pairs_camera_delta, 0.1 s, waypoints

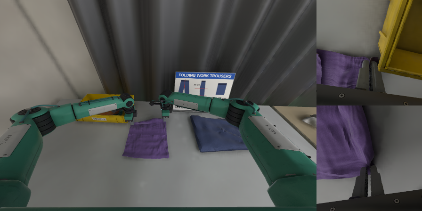R 46 101 786, 0 74 67, -2 -67 74, 7. L -187 124 771, 0 74 67, 0 -67 74, 3. Base. Head 0 42. Camera 628, 0 -74 -67

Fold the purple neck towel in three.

R: position x=+0 y=-2 z=-4 rotation rx=+0.1 ry=+0.0 rz=+0.1 grip=-2 | L: position x=+0 y=-3 z=-3 rotation rx=+0.4 ry=-0.1 rz=-0.1 grip=-3 | base forward=+1 left=+0 turn_left=+0.0 | head pan=-0.3 tilt=+0.0
